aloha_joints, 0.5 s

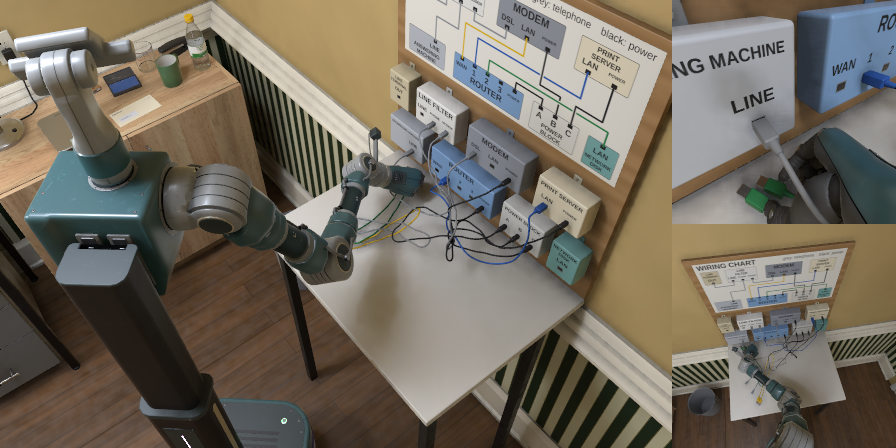R joints 13 26 0 71 -21 -59 120, 577 -498 16, 61 -11 -78, -18 -98 0, 13, tips 17 27 124, 15 67 125, 7 44 75, -10 40 66, -21 39 59. Torso joints 866. Base. Camera -626 -485 1248, 64 11 -76, 8 -99 -8
[0.232, 0.457, 0.003, 1.246, -0.359, -1.031, 2.093, 0.13, 0.017, 0.027, 0.124, 0.015, 0.067, 0.125, 0.007, 0.044, 0.075, -0.010, 0.040, 0.066, -0.021, 0.039, 0.059, 0.866, 0.000, 0.000, 0.000]

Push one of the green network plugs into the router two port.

[0.229, 0.459, 0.006, 1.262, -0.359, -1.046, 2.086, 0.12, 0.014, 0.030, 0.125, 0.015, 0.065, 0.125, 0.006, 0.043, 0.075, -0.010, 0.040, 0.066, -0.021, 0.039, 0.059, 0.866, 0.000, 0.000, 0.000]
